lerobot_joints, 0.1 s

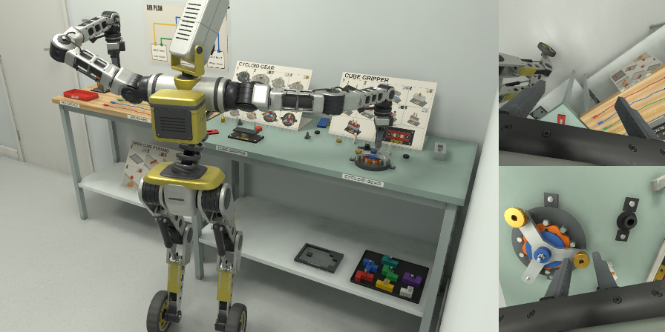R joints 56 87 -58 51 -90 87 -131, 304 -706 72, 0 0 -100, 100 7 0, 34. L joints 22 121 -1 107 -55 102 -51, 285 425 317, 0 0 -100, 91 41 0, 110. Torso joints 402. Base. Camera -1472 -601 778, 88 22 -43, 24 -97 0
{"right_j1.pos": 56.1, "right_j2.pos": 86.7, "right_j3.pos": -58.4, "right_j4.pos": 50.5, "right_j5.pos": -90.0, "right_j6.pos": 87.0, "right_j7.pos": -130.8, "right_grip.pos": 31, "left_j1.pos": 22.4, "left_j2.pos": 121.1, "left_j3.pos": -1.3, "left_j4.pos": 107.0, "left_j5.pos": -55.0, "left_j6.pos": 101.9, "left_j7.pos": -51.4, "left_grip.pos": 100, "t1.pos": 401.7, "forward.pos": 0.0, "left.pos": 0.0, "turn_left.pos": 0.0}

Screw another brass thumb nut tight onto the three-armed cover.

{"right_j1.pos": 55.5, "right_j2.pos": 86.6, "right_j3.pos": -57.6, "right_j4.pos": 50.4, "right_j5.pos": -90.1, "right_j6.pos": 87.1, "right_j7.pos": -157.9, "right_grip.pos": 31, "left_j1.pos": 22.4, "left_j2.pos": 121.2, "left_j3.pos": -1.3, "left_j4.pos": 107.0, "left_j5.pos": -54.9, "left_j6.pos": 101.9, "left_j7.pos": -51.4, "left_grip.pos": 100, "t1.pos": 401.7, "forward.pos": 0.0, "left.pos": 0.0, "turn_left.pos": 0.0}
